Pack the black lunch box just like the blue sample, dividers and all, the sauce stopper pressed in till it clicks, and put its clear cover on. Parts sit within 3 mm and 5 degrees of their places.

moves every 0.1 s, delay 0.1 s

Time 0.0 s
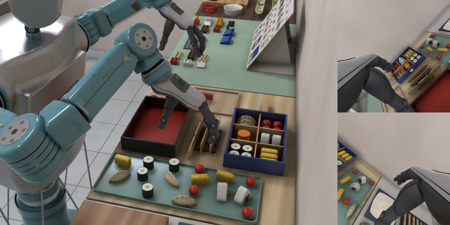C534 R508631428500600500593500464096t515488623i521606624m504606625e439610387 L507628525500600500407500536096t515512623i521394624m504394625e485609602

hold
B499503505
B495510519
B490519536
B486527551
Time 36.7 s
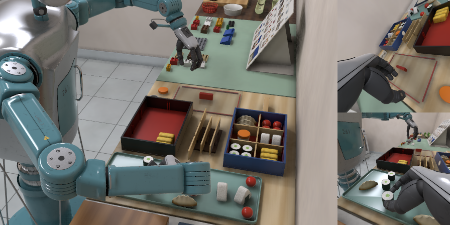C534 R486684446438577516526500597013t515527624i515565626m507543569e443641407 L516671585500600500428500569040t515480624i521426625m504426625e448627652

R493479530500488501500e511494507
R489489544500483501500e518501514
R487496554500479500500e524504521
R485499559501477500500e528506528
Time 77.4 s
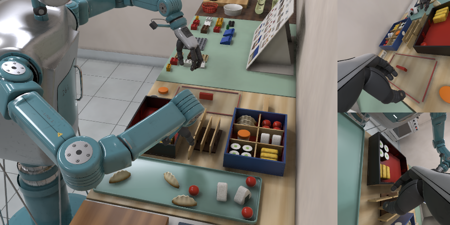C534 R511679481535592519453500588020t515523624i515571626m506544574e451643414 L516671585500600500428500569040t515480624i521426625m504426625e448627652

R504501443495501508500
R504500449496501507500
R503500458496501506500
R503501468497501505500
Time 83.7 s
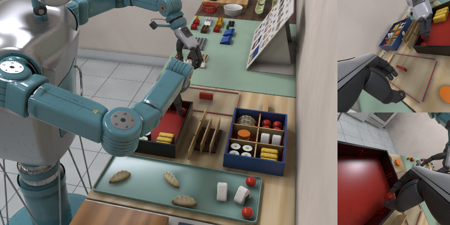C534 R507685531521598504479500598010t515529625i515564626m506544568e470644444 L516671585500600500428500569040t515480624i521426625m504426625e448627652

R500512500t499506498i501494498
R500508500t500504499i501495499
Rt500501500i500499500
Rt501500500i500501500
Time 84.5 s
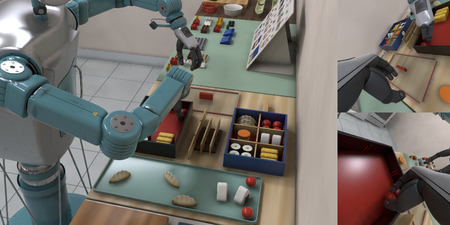C534 R507691530521598504480500598013t515527625i515566626m506544568e469646444 L516671585500600500428500569040t515480624i521426625m504426625e448627652

Rt500498499i500503499m500500502
Ri500501499
Rt500501500m500500502
Rt500501500i500499500m500500502
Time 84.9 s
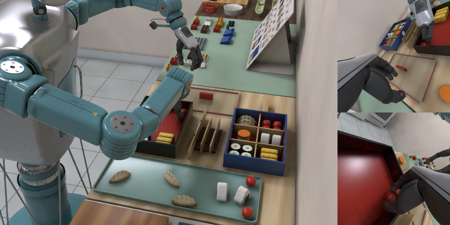C534 R507691530521598504480500598017t515525624i515569625m506544570e469647444 L516671585500600500428500569040t515480624i521426625m504426625e448627652

R500496500m500500502
R500492500m500500502
R500488500m500500502
R500487500m500500502
R500489500
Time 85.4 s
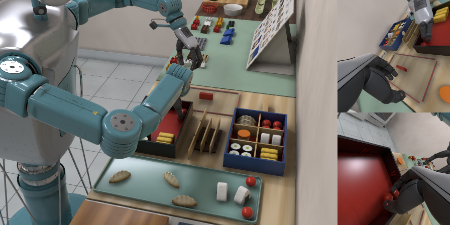C534 R507688530521598504480500598016t515525624i515568625m506544573e469645444 L516671585500600500428500569040t515480624i521426625m504426625e448627652

R500492500
hold
hold
hold
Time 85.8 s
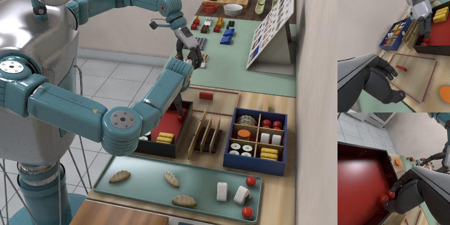C534 R507684530521598504480500598016t515525624i515568625m507544574e470644444 L516671585500600500428500569040t515480624i521426625m504426625e448627652

hold
R500493500
R501486498500501501500t500497500i500503500
R504486490501505501500
R508490479502511502500
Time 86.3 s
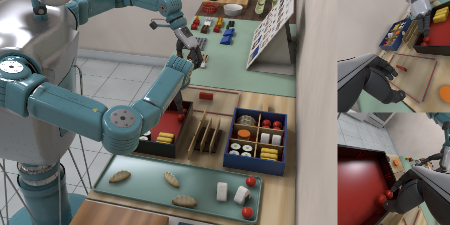C534 R507681530520598504481500598016t515525624i515569625m507544574e470642444 L516671585500600500428500569040t515480624i521426625m504426625e448627652

R514494465503518503500e489496470
R519498454504524505500e483498463
R521500447505528505500e479500461
R522501443506530505500e476500463
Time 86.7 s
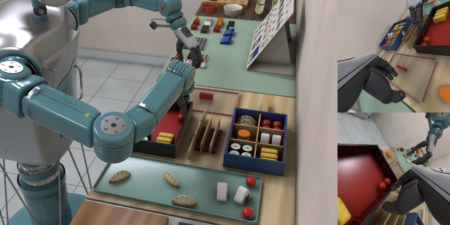C534 R512678516517599504506495600020t515523624i515571625m506544574e465641432 L516671585500600500428500569040t515480624i521426625m504426625e448627652

R523501442506531506500
R523501442505531506500
R523502442505530505500
R523501442505530505500
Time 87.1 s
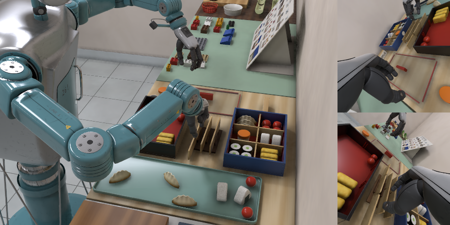C534 R522679492510599506550490586020t515523624i515571625m507544574e455641418 L516671585500600500428500569040t515480624i521426625m504426625e448627652

R522501441505531505500
R522501442505531505500e486494486
R522501442505530506500e490493489
R523500442505530505500e493495493
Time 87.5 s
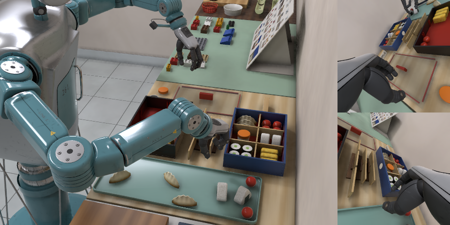C534 R531679466506599510583489554020t515523624i515571625m507544574e447640410 L516671585500600500428500569040t515480624i521426625m504426625e448627652

R522501443505530505500e496496496
R521501446505529505500
R519501451504526504500
R516501458503522504500
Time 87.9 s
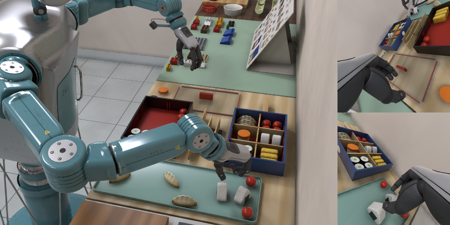C534 R540680442504599517599494512020t515523624i515571625m507544574e446638408 L516671585500600500428500569040t515480624i521426625m504426625e448627652

R512501467502518503500
R510500475502514502500
R507500483501509501500
R504500490501505501500
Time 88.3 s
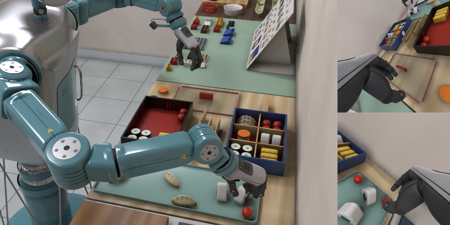C534 R546680427504598520599499484020t515523624i515571625m506544574e448637410 L516671585500600500428500569040t515480624i521426625m504426625e448627652

R502500496500502500500
hold
hold
R500500500
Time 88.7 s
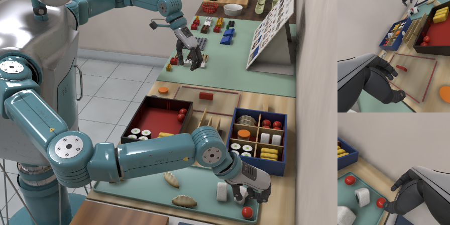C534 R547680424505598521598500479020t515523624i515571625m507544574e449637411 L516671585500600500428500569040t515480624i521426625m504426625e448627652

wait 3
R500507501500501500500
R500515501
R499523500
R500525500500500501500
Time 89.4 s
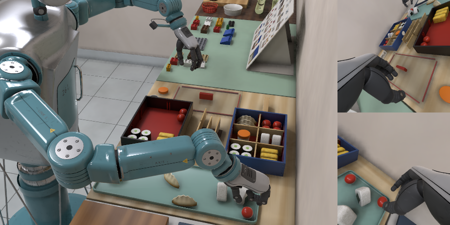C534 R547683425505598521598500479020t515523624i515571625m507544574e449638411 L516671585500600500428500569040t515480624i521426625m504426625e448627652

R500521500
R500513500
R500506500
hold
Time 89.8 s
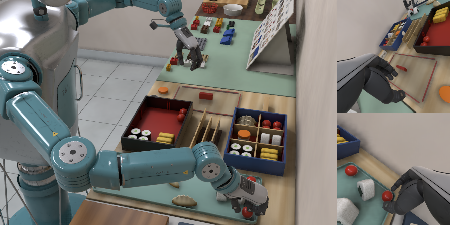C534 R547691425504598521598501479020t515523624i515571625m507544574e449642412 L516671585500600500428500569040t515480624i521426625m504426625e448627652

hold
Rt500504500i500497500
Rt500506500i500495500
Ri500495500
Rt500505500i500495500
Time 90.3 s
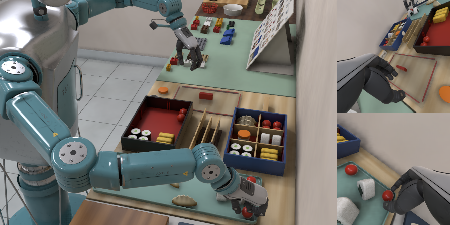C534 R547692425504598520598501479016t515525624i515569625m507544574e449642412 L516671585500600500428500569040t515480624i521426625m504426625e448627652

Rt500504500i500495500
Rt500501500i500498500
Rt500503499i500496499m500500498
Rm500500497
Rt500506499i501494499m500500497
Rm500500497
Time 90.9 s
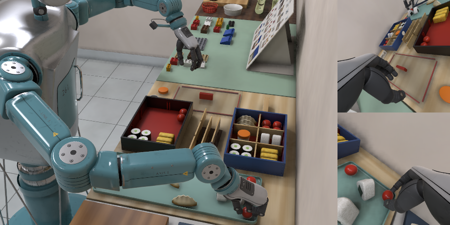C534 R547692425504598520598501479011t515528624i515565626m507544572e449642412 L516671585500600500428500569040t515480624i521426625m504426625e448627652

Rm500500497
R500499500
R499494499500500499500
R499487500
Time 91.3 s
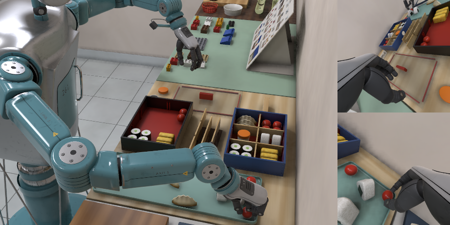C534 R547691425504598521598501479010t515529625i516565626m507544569e449642412 L516671585500600500428500569040t515480624i521426625m504426625e448627652

R499475502e499487495
R498466505500501500500
R493468516500503500500
R488477529500504500500
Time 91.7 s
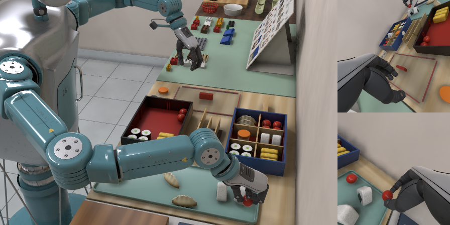C534 R546680426505598520597499478010t515529625i516565626m507544569e448637410 L516671585500600500428500569040t515480624i521426625m504426625e448627652

R483489541500505500500
R480496551500506501500
R478500555500507501500
R478500556500507500500e510502509
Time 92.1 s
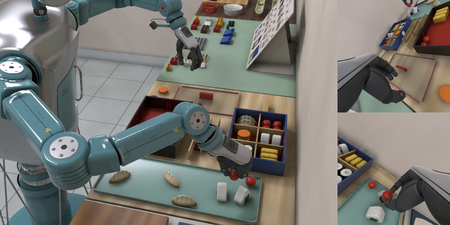C534 R538676445507598519595500470010t515529625i516565626m507544568e447636409 L516671585500600500428500569040t515480624i521426625m504426625e448627652

R478501556501507500500e514502513
R478500556501508501500e518503518
R478500556501508501500e522505523
R478500556500507500500e524505528
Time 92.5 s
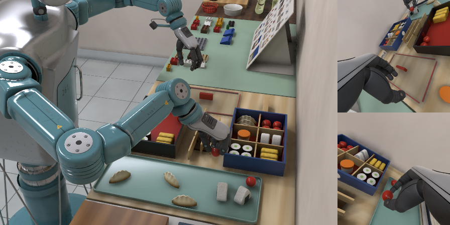C534 R529676469509598519591500459010t515529625i516565626m507544568e452637414 L516671585500600500428500569040t515480624i521426625m504426625e448627652

R478500556500507500500e526506533
R478500556500507501500e526505539
R478500556500507501500e526505545
R478500556500507500500e523505548
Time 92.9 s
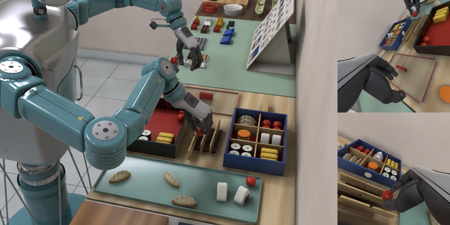C534 R520676493511598518586500450010t515529625i516565626m507544568e463640428 L516671585500600500428500569040t515480624i521426625m504426625e448627652

R478500556500507500500e522496550
R478500556500507501500e521479552
R478500555500507501500e518468554
R479500553501507500500e512467555
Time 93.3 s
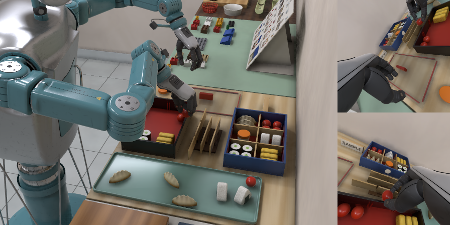C534 R510676517512598517581500441010t515529625i516565626m507544568e473637449 L516671585500600500428500569040t515480624i521426625m504426625e448627652

R481501548501507500500e506481552
R483502541500505501500e500496546
R488510529500503501500e498506533
R493516518501502500500
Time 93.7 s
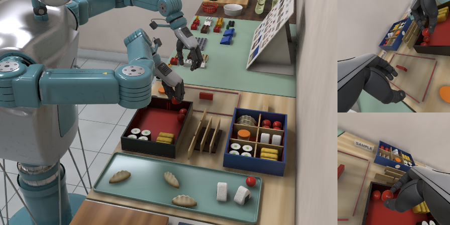C534 R503677537513598516575500434010t515529625i516565626m507544568e476629472 L516671585500600500428500569040t515480624i521426625m504426625e448627652

R497516508
R499510502
R499505500500500500500
R500502500
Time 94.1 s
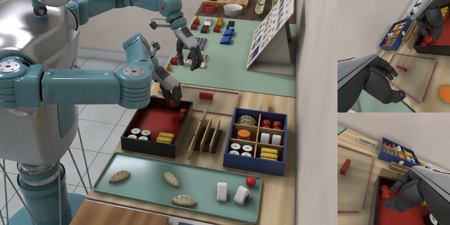C534 R501682540513598516574501433010t515529625i516565626m507544568e475632477 L516671585500600500428500569040t515480624i521426625m504426625e448627652

Rt502505499
hold
R500500500
hold
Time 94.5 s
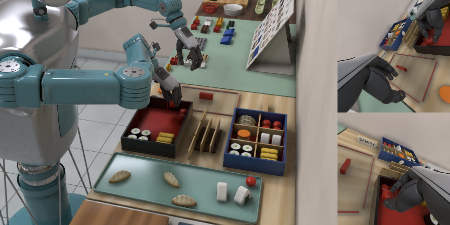C534 R501683540514598516574501433011t516529625i516564626m507544568e475632477 L516671585500600500428500569040t515480624i521426625m504426625e448627652

hold
R500506500
R500512500
R501515500
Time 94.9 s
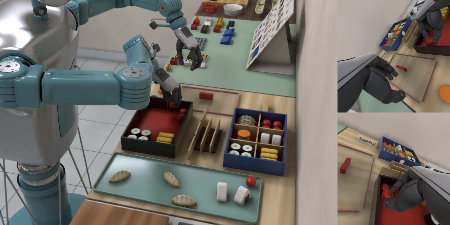C534 R501684540514598516574501433011t517529625i516564626m507544568e475633477 L516671585500600500428500569040t515480624i521426625m504426625e448627652

R500515500t499505499
R500512500
R500508500t500504499i500497499
R500504500t501501500i500499500
